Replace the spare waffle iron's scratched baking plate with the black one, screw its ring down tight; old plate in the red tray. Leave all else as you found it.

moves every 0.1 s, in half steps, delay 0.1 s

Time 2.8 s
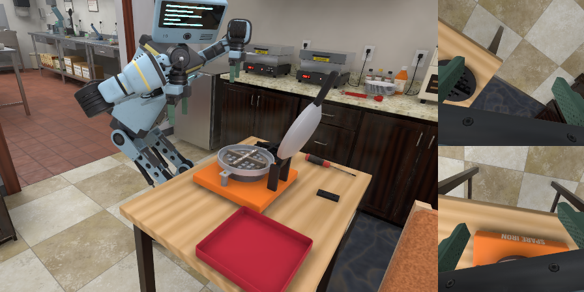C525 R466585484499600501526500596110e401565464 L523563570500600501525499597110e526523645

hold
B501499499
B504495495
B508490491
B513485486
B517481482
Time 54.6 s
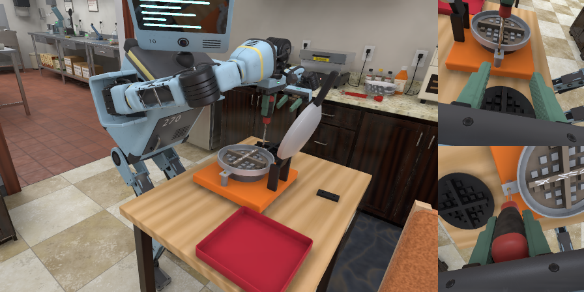C525 R547574479499600502421500439029e488540432 L571579513438539432427500568050e566565616

R499500502502612501500
R500500500502612501500
R499500502500612500500e492482499
R499500502500612500500
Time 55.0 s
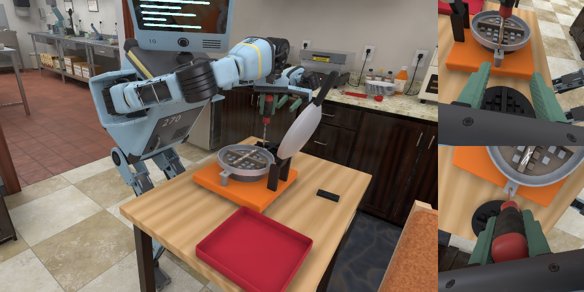C525 R547574479501600503402500520029e487537431 L571579513438539432427500568050e566565616

R500500500500614500500
R502498501502618501500e492478503
R502498501502618501500
R501498503500618500500e492474510
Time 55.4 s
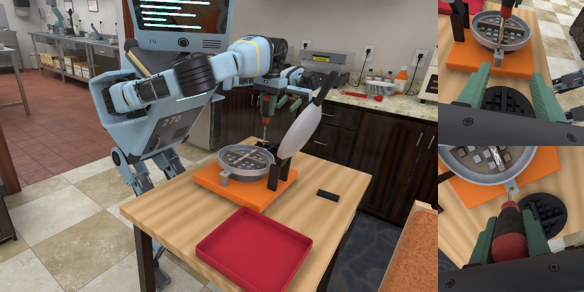C525 R547575479502600501443500582029e486534431 L571579513438539432427500568050e566565616

R499500502500618500500
R500498500502618501500e492476510
R502500501503618499500
R502500501500618500500
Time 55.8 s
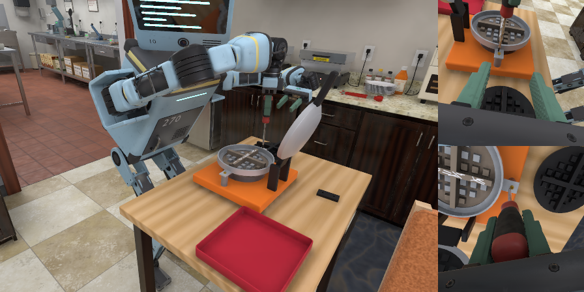C525 R547574479502600499528500596029e484528433 L571579514438539432427500568050e566565616

R502498501500618500500e494474517
R501500498500620500500
R501500498500618500500e492478514
R501504498502614501500
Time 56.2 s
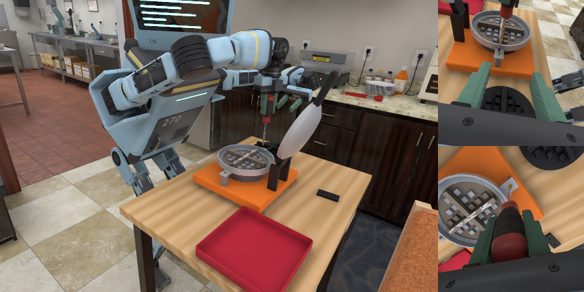C525 R547575479500600497596501527029e483523438 L571579514438539432427500568050e566565616

R500508500501578498500e495486509
R499512502e497494503
R501514503500466500500e503510493
R502514501500412500500e508522484
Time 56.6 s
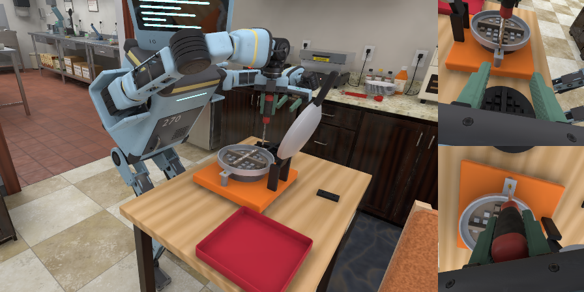C525 R547575479500600497598500482029e482520439 L571579514438539432427500568050e567565616

R502514501500386500500e508528479
R500514500500380500500e506530479
R500514500500378500500e506530479
R501514498500378500500e506530479
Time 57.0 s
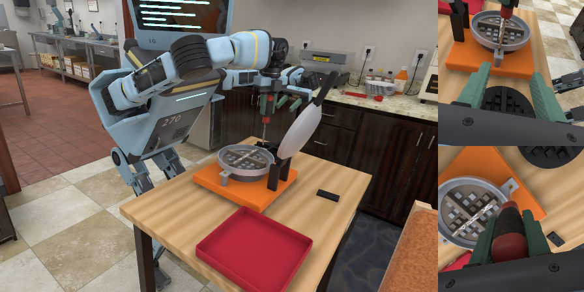C525 R547575480501600497584500554029e483525436 L571579514438539432427500568050e566565616

R501514498500378500500e507530481
R501514498500378500500e506526485
R501514498498384499500e504520489
R501514498498390499500e502520488
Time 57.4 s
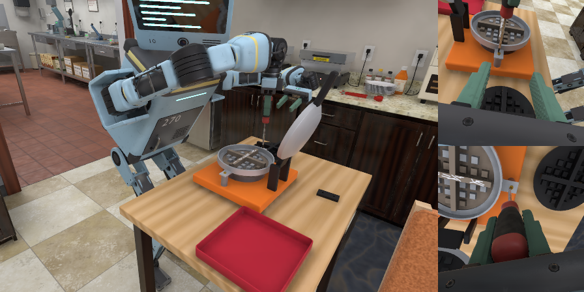C525 R547574480503600500510500599029e484529433 L571579514438539432427500568050e566565616

R501514498498390499500e506524490
R501514496498384499500e508528490
R501514496498380499500e509528493
R501514496498380499500e510526495
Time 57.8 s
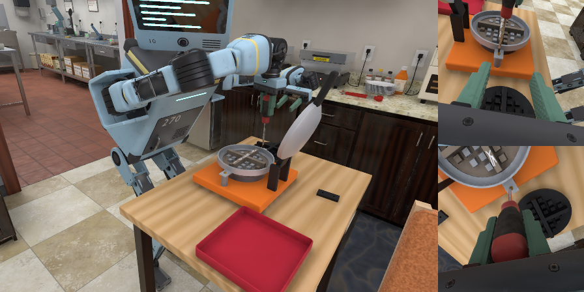C525 R547574480503600502434500575029e485533431 L571579514438539432427500568050e566565616

R501514496497380501500e510526497
R501514496497382501500e511526500
R501514496497384501500e510524502
R501514498497384501500e511522504
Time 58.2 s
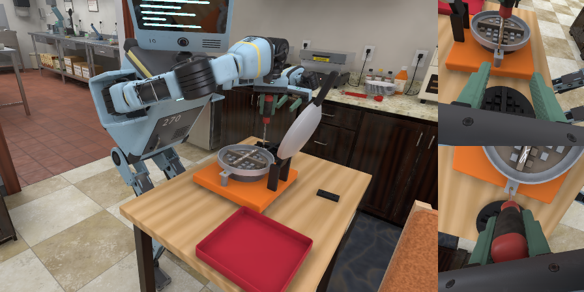C525 R547574479501600503401501486029e487538431 L571579514438539432427500568050e566565616

R499514497497384501500e511520504
R499514497497384503500e510518506
R501514496497384503500e509520505
R501514496497382503500e510516508
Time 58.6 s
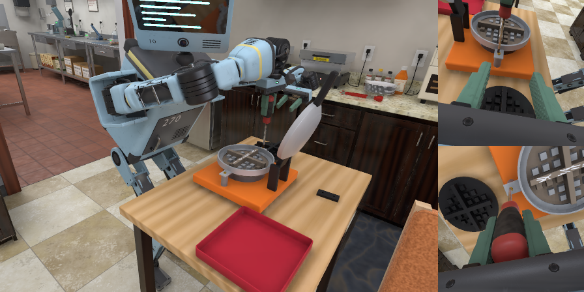C525 R547574479500600503437502422029e488540432 L571578514438539432427500568050e566565616

R500514496497394503500e507514505
R500514496497438503500
hold
hold
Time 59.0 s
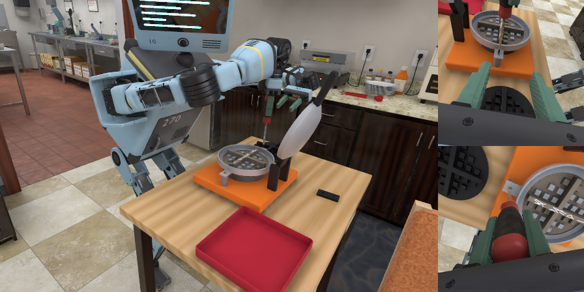C525 R547574479498600502501502400029e490542433 L571579514438539432427500568050e566565616

R502508501
R503500503e501490509
R502496501e498486506
R500492500498506499500
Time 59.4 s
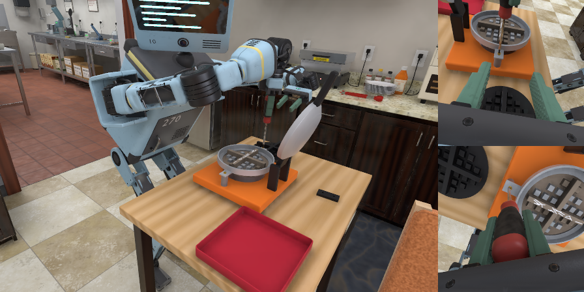C525 R548574480497600500502500400029e490540434 L571579513438539432427500568050e566565616

R498492499500548500500
R498496499502592501500e495490496
R500498500501614498500
R499500502500618500500e491486495
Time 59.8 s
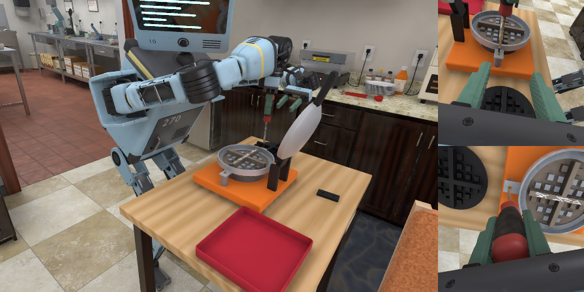C525 R547573480497600501467500406029e489539434 L571579514438539432427500568050e566565616

R499500502502618501500
R498500499502618501500e490482494
R498498499500618500500
R499498502500618500500
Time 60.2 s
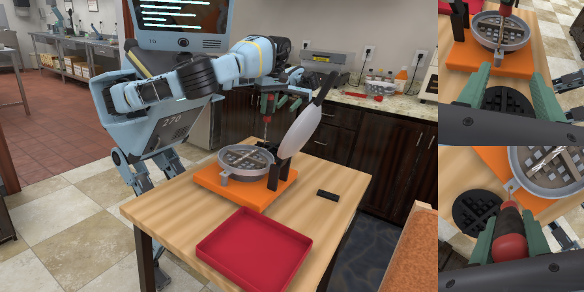C525 R547573480499600503406500467029e487536432 L571579514438539432427500568050e566565616

R499500502502618501500e491478501
R499500502502618501500
R499498502500618500500e491474507
R501500503500620500500
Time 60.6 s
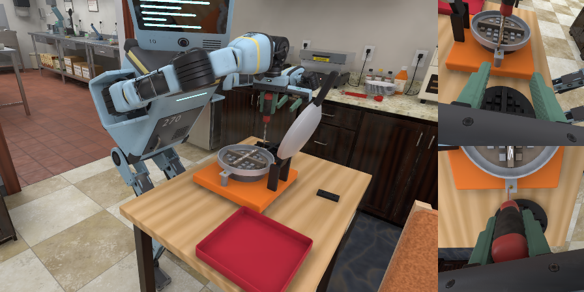C525 R547573480502600502415500553029e485531432 L571579513438539432427500568050e566565616

R501500503502620501500e492474510
R502500501502618501500
R500498500500618500500e492474514
R502500501500618500500
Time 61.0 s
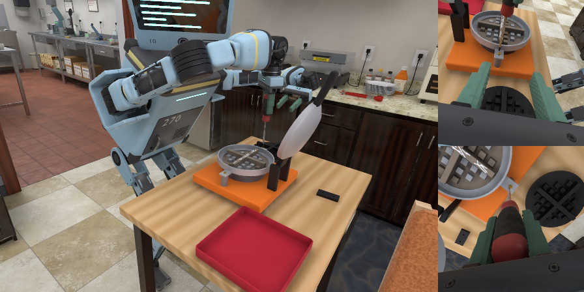C525 R547573480503600500488500599029e483526434 L571578513438539432427500568050e566565616

R502498501502618501500e491472518
R500498500502618501500
R500498500500618500500e492474521
R502500501500618500500
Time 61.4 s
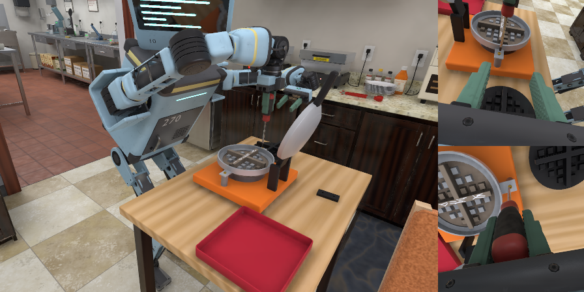C525 R547573480501600498578501563029e481519440 L571579513438539432427500568050e566565616

R502500501500618500500e491476522
R501500498500610500500
R501500498501568498500
R500500500501524498500
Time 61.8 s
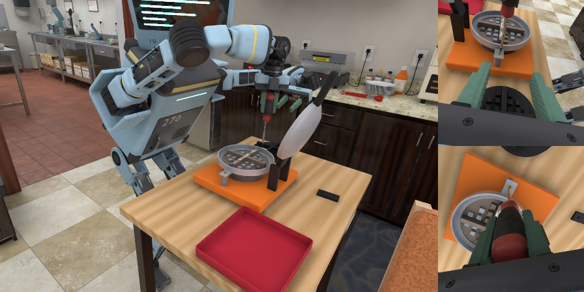C525 R548573480499600497600501492029e481515443 L571579514438539432427500568050e566565616

R500500500500504500500
hold
hold
R497504497e500508489
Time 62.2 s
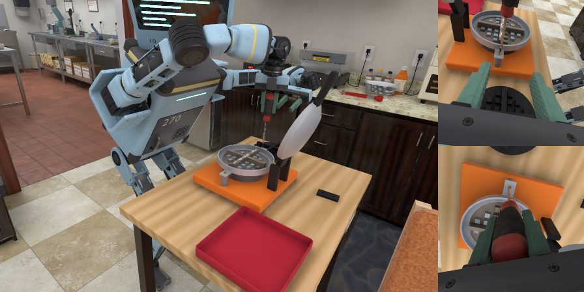C525 R548573480499600497598500481029e480515443 L571579513438539432427500568050e566565616

R495508496501500498500e501512481
R497508497e502512484
R500504500e505512491
R500508500e505514491
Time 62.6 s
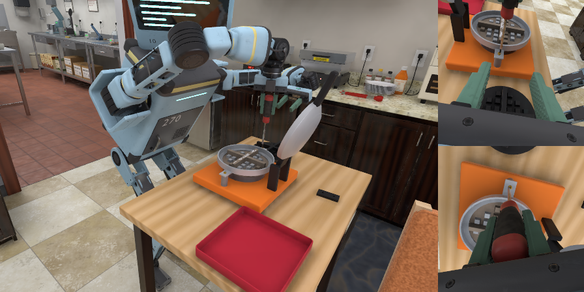C525 R547575479500600498598499481029e481518440 L571579513438539432427500568050e566565616

R500512500500494500500e507518488
R500512500500472500500e511526483
R501512498499444502500
R501512498499416502500
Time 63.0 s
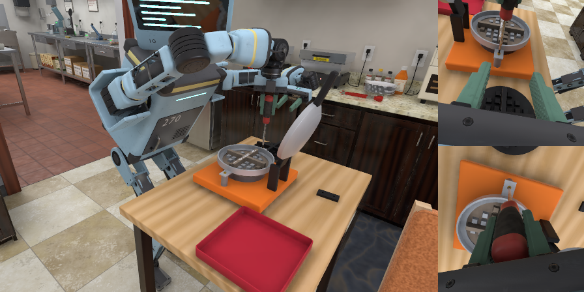C525 R547575480501600497600499496029e482522437 L571578514438539432427500568050e566565616

R500510500498396499500e506524483
R502510501498388499500e506524485
R502510501499386502500e509530486
R502510501499386502500e508530486
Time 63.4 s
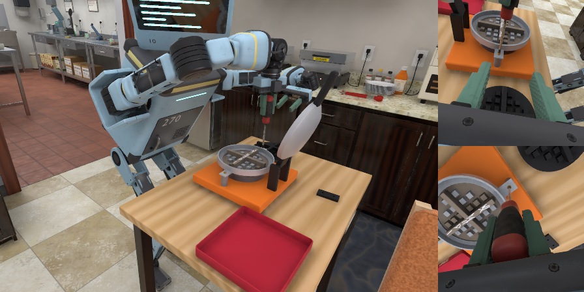C525 R547575480503600498581498558029e483525435 L571579514438539432427500568050e566565616

R500512500500388500500e507524488
R500512500498392499500e506522490
R500510500498394499500e507518494
R502510501499392502500e506518496
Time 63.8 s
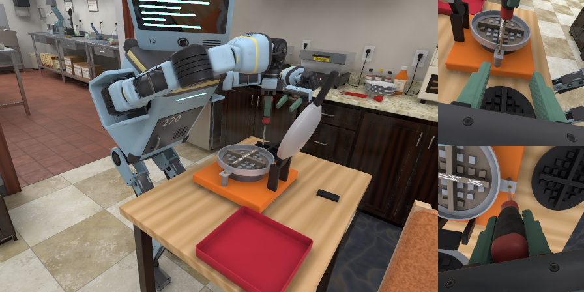C525 R547575480503600501502499600029e485531432 L571578514438539432427500568050e566565616

R502510501499388502500e508522497
R500510500498386499500e508524495
R500512500498386499500e508526495
R500510500498386499500e510526497
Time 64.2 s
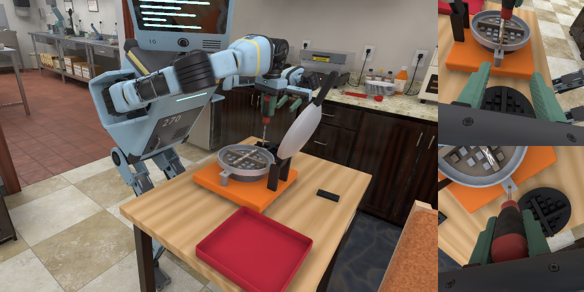C525 R547575480502600503435499576029e486534432 L571579514438539432427500568050e566565616

R500508500497386501500e511520504
R501508498497386501500e507518503
R499508497500386500500e508518501
R499508497500388500500e508518501
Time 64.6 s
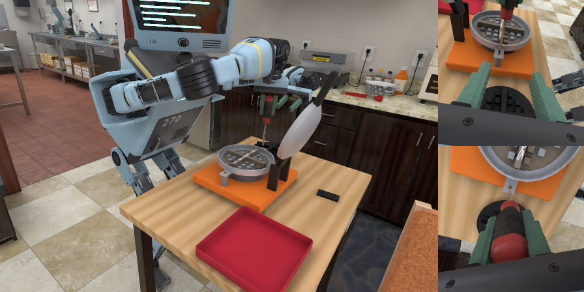C525 R547575480499600503400499502029e488538432 L571579514438539432427500568050e566565616

R501508498498388499500e509518504
R501508498497386501500e507514505
R501508498497386501500e505512504
R501508498498386499500e506514502
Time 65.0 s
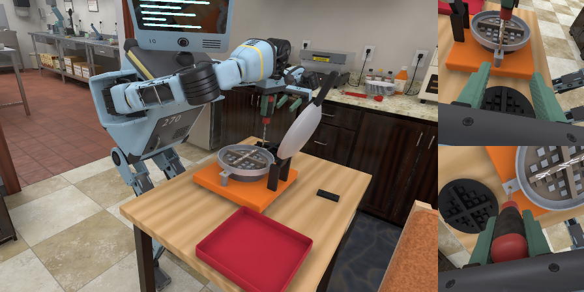C525 R547575480498600502432500426029e489541433 L571579514438539432427500568050e566565616

R501508498498390499500e506512502
R501508498497424501500e505508504
R503508499497468501500e501502503
Re500504500
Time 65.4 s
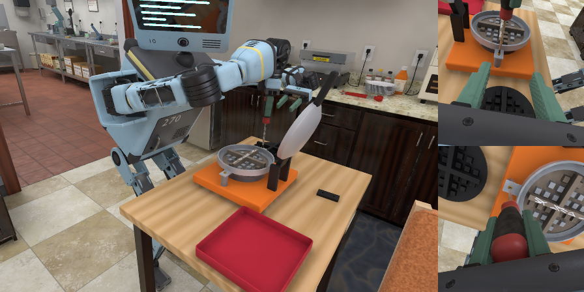C525 R547575480497600499501499400029e490542434 L571579514438539432427500568050e566565616

hold
hold
R501504498
R501500498e496486500
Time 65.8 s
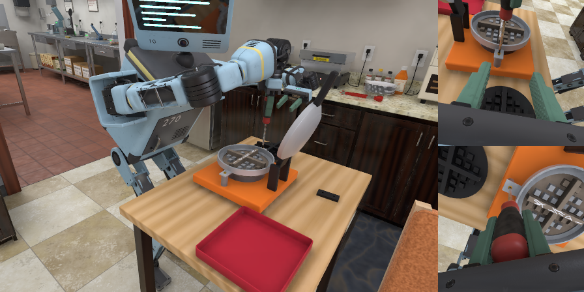C525 R547575480497600499502499400029e490542434 L571579514438539432427500568050e566565616

R501496498
R501492498500504500500
R501490498500540500500
R500494500500586500500e493488497
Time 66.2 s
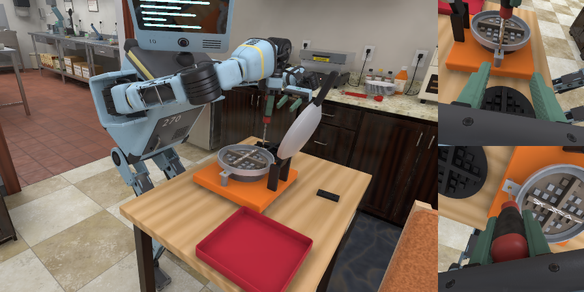C525 R547574480497600500490499401029e490540434 L571579513438539432427500568050e566565616

R499498502500612500500
R497498501500618500500e494484498
R499498502500618500500
R499498502502618501500e493482497
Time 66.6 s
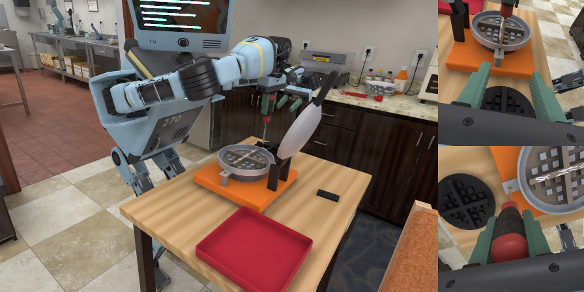C525 R547573480498600501425499434029e489538434 L571579513438539432427500568050e566565616

R501500503502618501500
R500500500500618500500
R500500500500618500500e490480498
R500498500502618501500
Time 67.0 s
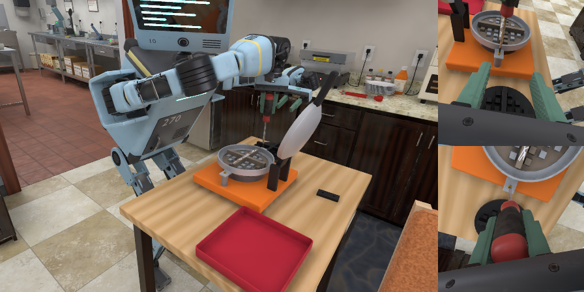C525 R547574480500600503402499517029e487535433 L571579513438539432427500568050e566565616

R502498501502618501500e489476502
R502500501500618500500
R501500498500620500500
R501500498502618501500e489474506
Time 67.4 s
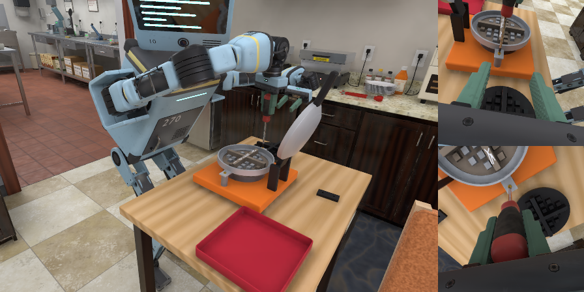C525 R547574480502600502452499588029e485530433 L571579513438539432427500568050e566565616

R501500498502618501500
R500498500500618500500e491472514
R500498500500618500500
R500498500500618500500e489470517
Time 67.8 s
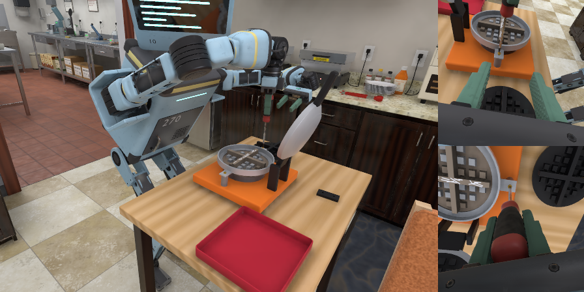C525 R547574480503600500539499592029e482524435 L571579513438539432427500568050e566565616

R499500497502618501500
R499500497502618501500e490472520
R499500497500618500500
R500498500500616500500
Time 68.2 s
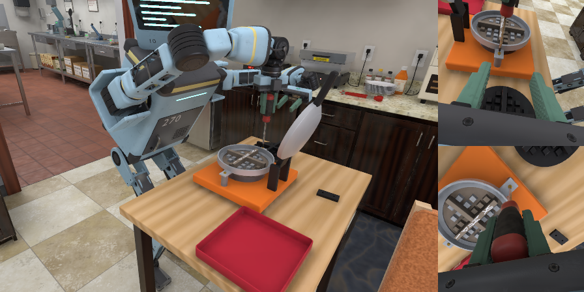C525 R547574479501600498596499528029e481518439 L571579513438539432427500568050e566565616

R499498502500578500500e494484517
R500500500500530500500
R500500500500506500500
hold
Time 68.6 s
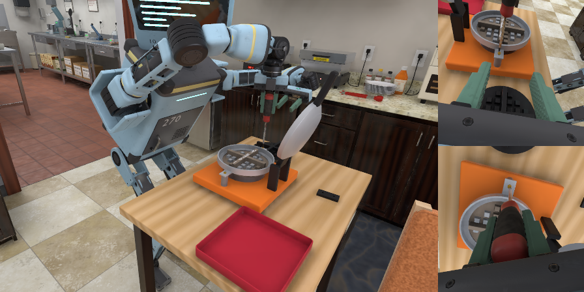C525 R547574479500600497598499482029e480515443 L571579514438539432427500568050e566565616

hold
R500502500
R500504500e503508493
R498504499502500501500e503512486
R501504498e502512488
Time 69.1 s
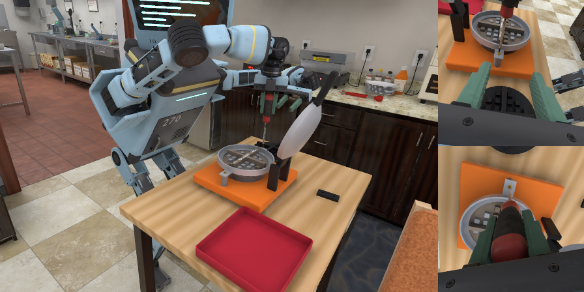C525 R547574480500600497598499482029e480515442 L571579514438539432427500568050e566565616

R501508498e504514489
R500510500500498500500e508516490
R500508500498478499500e508522484
R500508500498450499500
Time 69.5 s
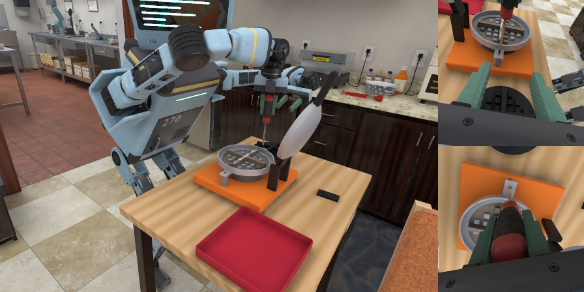C525 R547575480500600498599499488029e481519439 L571578514438539432427500568050e566565616

R503508499500422500500
R503506499500400500500e508526484
R502506501500390500500
R500506500500386500500e508524486
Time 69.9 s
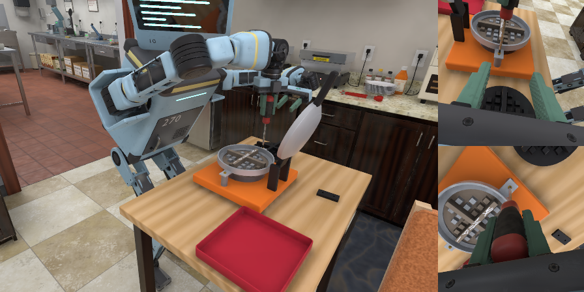C525 R547575480502600499584499554029e483525435 L571579514438539432427500568050e566565616

R500506500500386500500
R500506500498386499500
R501506503498390499500e507522492
R502506501497394501500
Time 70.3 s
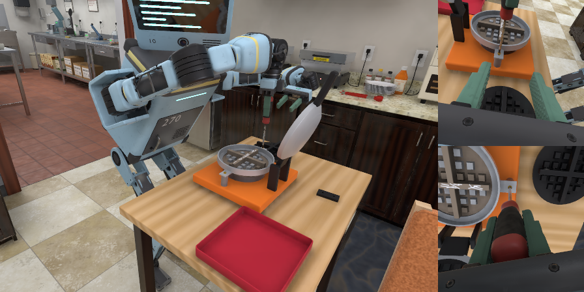C525 R547575480503600500525499597029e484529433 L571579514438539432427500568050e566565616

R500506500497394501500e503512497
R500506500498390499500
R498506499498388499500e506516496
R500506500497386501500
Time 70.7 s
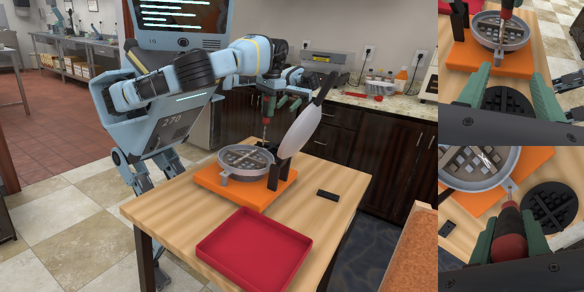C525 R547575480502600502448499585029e485532432 L571579514438539432427500568050e566565616

R500506500497386501500e508518501
R500506500498386499500
R499506497498386499500
R501506498498386499500e509514504
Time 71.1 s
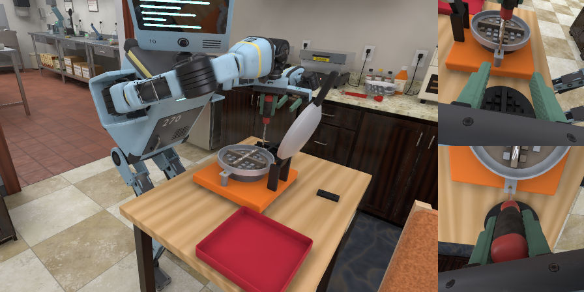C525 R547575480500600503400500506029e487537432 L571579514438539432427500568050e566565616

R501506498498386499500
R501506498498386499500
R501506498498388499500e507516503
R501506498498388499500
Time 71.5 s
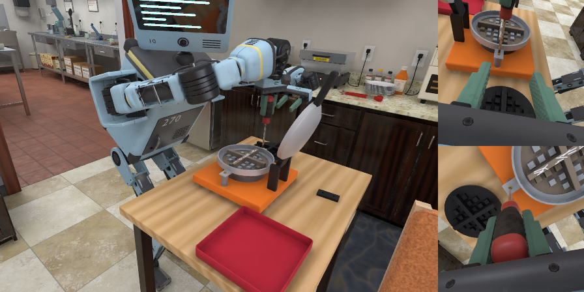C525 R547575480498600502429500429029e489540433 L571579514438539432427500568050e566565616

R501504498498386499500e505506504
R501500498498386499500
R501496498498416499500
R500490500498462499500e500486506
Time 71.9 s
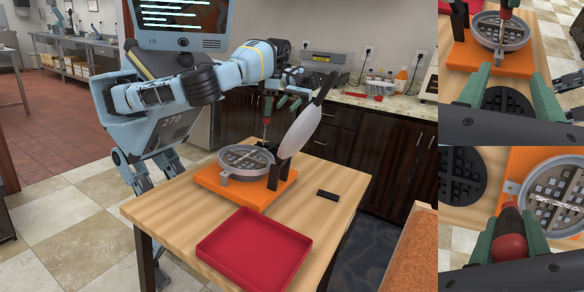C525 R547575480498600500498500400029e490542433 L571579514438539432427500568050e566565616

R500486500e497476507
R500484500e492476503
R500490500500500500500e495484502
hold
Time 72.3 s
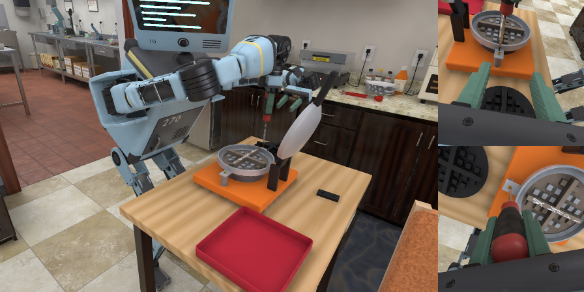C525 R547572480498600499502499400029e489537434 L571579514438539432427500568050e566565616

hold
R500498500500508500500
R499492502500548500500e490470505
R499486502498590499500e485458507
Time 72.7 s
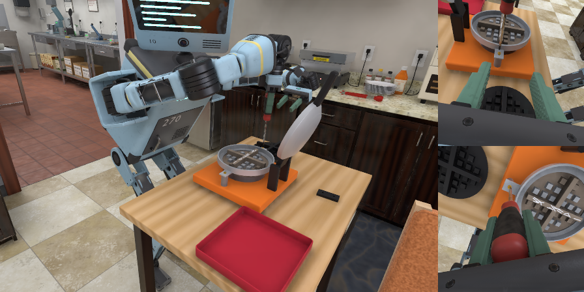C525 R547572480498600500487499401029e488535435 L571579513438539432427500568050e566565616

R497482497498608499500e487464506
R493484491498610499500e486476497
R486484482498612499500e479474488
R478486472498612499500e472472478
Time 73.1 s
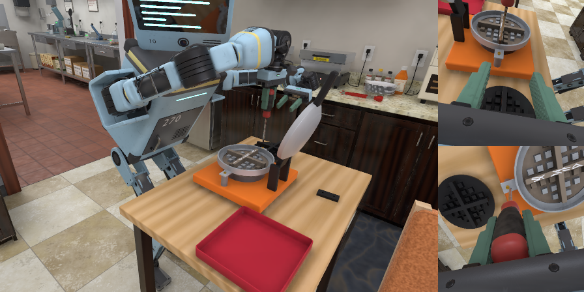C525 R546569478498600499425498434029e486530435 L571579514438539432427500568050e566565616

R472490466500608500500e467476470
R469494463500606500500e467486464
R465498457500606500500e462486460
R463498452498610499500e453480461
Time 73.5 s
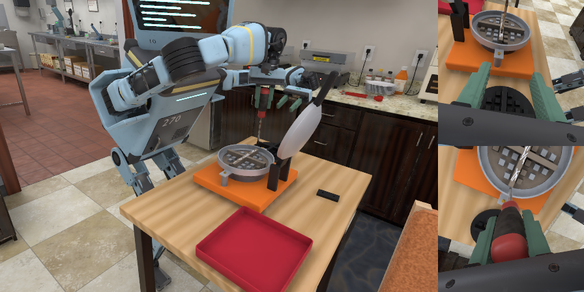C525 R539567469498600500402499520029e476524426 L571579514438539432427500568050e566565616

R459500450500612500500e448476463 L494500493
R459498450500612500500e446474467 L485500484
R461498451500612500500e445474470 L472500468
R461500451500612500500e445474477 L460500455500498500500
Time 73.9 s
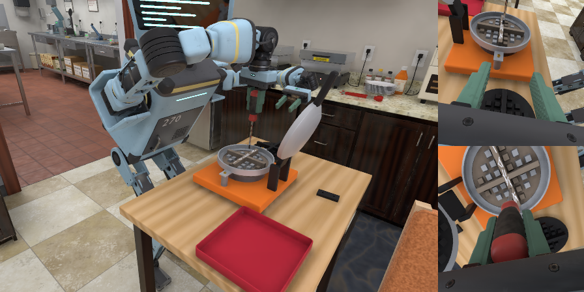C525 R531567460499600500442499581029e467520420 L569579511438539432427500568050e567565616

R461500451500612500500e442476478 L449500444
R461498451500612500500e443476482 L442500439500498500500
R460500453500610500500e445482481 L442498439500496500500
R462500453500606500500e453502471 L446498441
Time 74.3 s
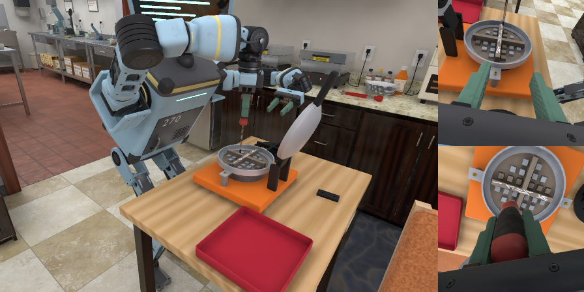C525 R522567447499600500532500595029e452514414 L556579497439539431425500566050e571565609

R465500457500604500500e460518463 L446500441
R466502455502604501500e462524464 L446502441500498500500
R467502457500608500500e462520470 L444500440
R471504463500610500500e461504483 L442498439499498502500
